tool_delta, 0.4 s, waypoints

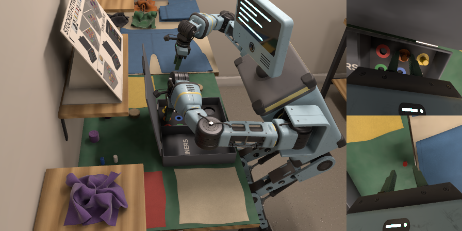R 52 1039 1540, -21 98 -2, -10 0 99, 45. L 10 1092 1202, -22 98 -2, -10 0 100, 26. Base. Camera 1126, 2 67 74, 100 -3 0

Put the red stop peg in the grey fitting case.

R501500503 L504499474499500501517 B500500500
